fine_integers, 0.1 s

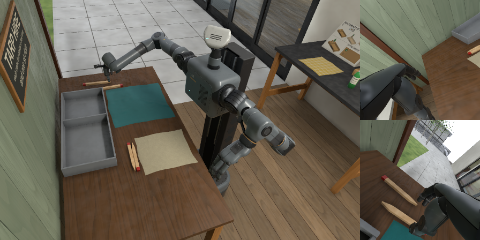R 437 -646 103, 0 1 -100, -20 -98 -1, 57, tips 17 9 124, 27 83 125, 6 82 125, -16 83 121. L 340 482 336, 0 0 -100, -100 0 0, 96, tips 17 13 122, 29 -106 123, 6 -107 125, -18 -107 121. Base. Camera 844 854 1129, -42 -59 -69, -85 53 7
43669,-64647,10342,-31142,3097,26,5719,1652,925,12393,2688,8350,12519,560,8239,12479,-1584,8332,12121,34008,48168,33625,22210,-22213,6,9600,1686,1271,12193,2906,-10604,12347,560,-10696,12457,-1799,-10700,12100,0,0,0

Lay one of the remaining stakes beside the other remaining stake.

43636,-64754,7519,-31202,2962,18,3973,1651,1906,12394,2605,7582,12518,560,7450,12473,-1505,7461,12118,34039,48156,33620,22209,-22214,0,9600,1686,1271,12193,2907,-10604,12347,560,-10696,12457,-1799,-10700,12100,0,0,-1
